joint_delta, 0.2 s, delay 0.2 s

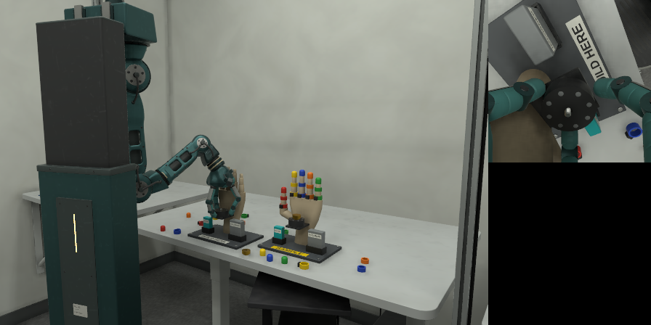R joints 34 -5 129 -26 -92 -146, 294 -204 101, 0 0 -100, -23 97 0, 55, tips 0 -36 152, 31 18 152, -31 18 152. Torso joints 663. Base. Camera -947 -744 459, 93 34 -14, 34 -94 0

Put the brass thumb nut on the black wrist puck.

R499534552496423463501t500500500i500500500m500500500 B500500500
